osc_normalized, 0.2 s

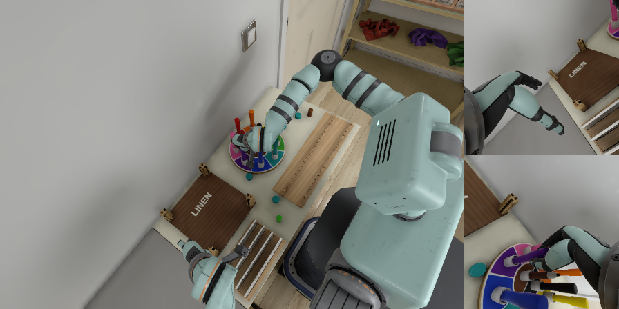R 544 -40 870, 1 -14 -99, 100 0 1, 8, tips 14 25 105, 13 54 105, 6 39 52. L 398 329 1005, 0 0 -100, -100 0 0, 81, tips 13 10 103, 18 -89 104, 3 -90 105. Base. Camera 223 294 1684, 37 -32 -87, -80 -59 -12

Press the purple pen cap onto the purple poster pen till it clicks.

[-0.005, 0.003, 0.097, 0.000, 0.000, 0.000, 0.74, -0.001, -0.014, 0.000, -0.001, 0.011, 0.000, 0.000, 0.000, 0.000, -0.004, 0.000, 0.002, 0.000, 0.000, 0.000, -1.00, 0.000, 0.000, 0.000, 0.000, 0.000, 0.000, 0.000, 0.000, 0.000, 0.000, 0.000, 0.000]
